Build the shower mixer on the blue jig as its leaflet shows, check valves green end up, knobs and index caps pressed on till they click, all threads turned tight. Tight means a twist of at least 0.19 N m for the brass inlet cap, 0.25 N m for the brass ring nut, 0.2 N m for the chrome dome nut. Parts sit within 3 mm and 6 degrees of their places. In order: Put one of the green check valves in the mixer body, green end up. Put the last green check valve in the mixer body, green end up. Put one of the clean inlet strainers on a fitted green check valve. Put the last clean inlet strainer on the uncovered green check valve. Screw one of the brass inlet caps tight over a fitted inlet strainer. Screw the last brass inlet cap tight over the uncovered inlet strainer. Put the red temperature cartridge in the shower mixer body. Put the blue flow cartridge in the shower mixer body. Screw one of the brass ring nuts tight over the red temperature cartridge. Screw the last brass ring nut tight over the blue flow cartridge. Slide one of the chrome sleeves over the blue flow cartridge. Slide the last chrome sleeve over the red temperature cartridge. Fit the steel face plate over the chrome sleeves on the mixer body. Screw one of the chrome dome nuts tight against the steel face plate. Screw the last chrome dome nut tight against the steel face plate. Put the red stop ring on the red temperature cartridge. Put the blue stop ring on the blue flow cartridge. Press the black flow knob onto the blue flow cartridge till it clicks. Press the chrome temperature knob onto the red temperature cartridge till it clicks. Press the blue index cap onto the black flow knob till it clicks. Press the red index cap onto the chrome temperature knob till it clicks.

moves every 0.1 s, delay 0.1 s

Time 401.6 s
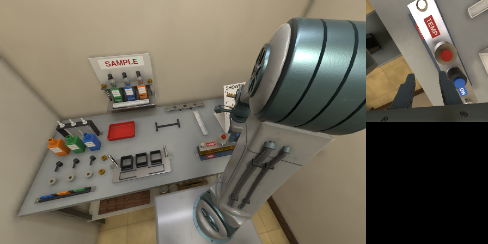C549 R556634345500600500518500598037e533520281 E488549

done
